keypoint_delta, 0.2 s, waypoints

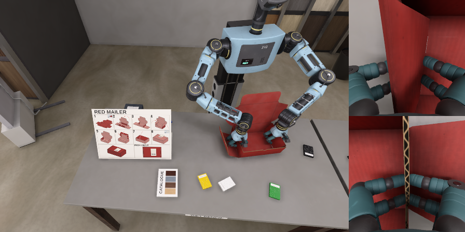R 357 972 616, 0 100 0, -99 0 -12, 0, tips 19 -6 108, 19 8 108, -19 7 108, -19 -7 108. L 596 972 643, 6 100 0, -99 5 -12, 28, tips 19 30 115, 19 -15 107, -19 -15 107, -19 30 116. Base. Camera 986, -1 75 66, 100 1 0

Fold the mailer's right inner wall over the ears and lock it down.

R499501499504501502496501501t500511490i500482483m500483483r500517484 L498503499518500503488501500t500482493i500518486m500518486r500471485 B500500500
